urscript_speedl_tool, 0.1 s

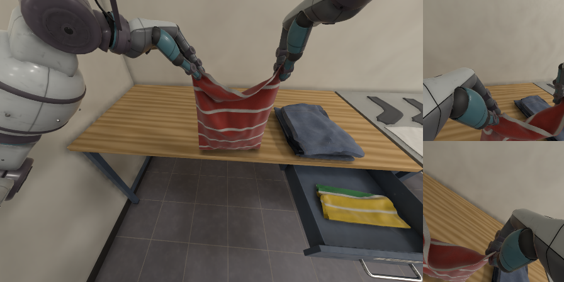R 184 132 385, 2 99 15, 8 -15 99, 0, tips 19 53 153, 32 63 155, 7 62 153. L -41 137 405, 68 73 7, -14 22 -97, 0, tips 19 -52 154, 29 -64 155, 5 -64 155. Base. Head 5 45. Camera 1328, 0 71 71, 100 0 0

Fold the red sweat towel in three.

speedl(in_tool([0.002, -0.004, -0.033, 0.00, 0.00, 0.00]), a=5) # right
rq_move(255) # right
set_thumb([0.000, 0.000, 0.000]) # right
set_index([0.000, 0.000, 0.000]) # right
set_middle([0.000, 0.000, 0.000]) # right
speedl(in_tool([0.022, 0.002, -0.025, 0.00, 0.00, 0.00]), a=5) # left
rq_move(255) # left
set_thumb([0.000, 0.000, 0.000]) # left
set_index([0.000, 0.000, 0.000]) # left
set_middle([0.000, 0.000, 0.000]) # left
set_base([0.000, 0.000, 0.00])
set_head([0.00, 0.00])
